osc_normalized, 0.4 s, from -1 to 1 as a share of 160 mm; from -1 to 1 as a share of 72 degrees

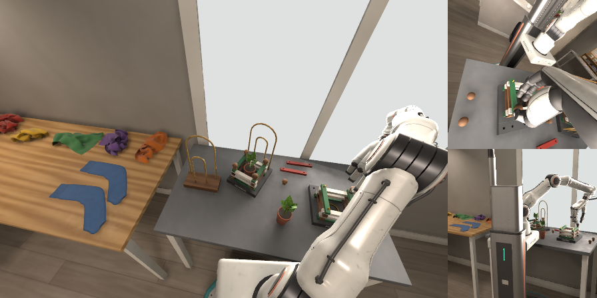R 458 -387 165, 0 0 -100, -74 67 0, 32, tips 21 40 177, 34 93 178, 9 93 178, -14 57 94, -30 55 85. Base. Camera 23 158 792, 71 3 -70, 4 -100 0

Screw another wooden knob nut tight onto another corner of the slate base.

[-0.122, -0.190, -0.053, 0.004, -0.003, 0.325, 0.53, 0.000, 0.000, 0.000, 0.000, 0.000, 0.000, 0.000, 0.000, 0.000, 0.000, 0.000, 0.000, 0.000, 0.000, 0.000, 0.000, 0.000, 0.000]
